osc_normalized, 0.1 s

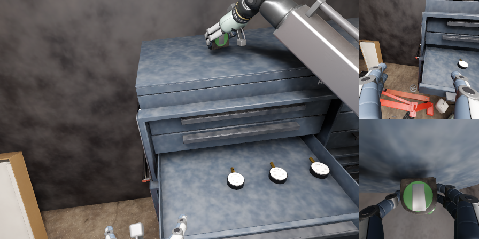R 788 -350 414, 68 -36 -64, 47 88 0, 64, tips 0 -42 145, 12 40 147, -12 38 146. L 594 238 220, 69 -53 -50, -62 -78 -2, 126, tips 0 75 145, 12 -74 147, -12 -74 147. Camera 366 353 660, 55 -59 -59, -77 -64 -8

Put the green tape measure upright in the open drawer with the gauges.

[-0.001, 0.001, 0.012, 0.000, 0.000, 0.000, 0.22, 0.000, 0.000, 0.000, 0.000, 0.000, 0.000, 0.000, 0.000, 0.000, 0.000, 0.000, 0.000, 0.000, 0.000, 0.000, -1.00, 0.000, 0.000, 0.000, 0.000, 0.000, 0.000, 0.000, 0.000, 0.000]
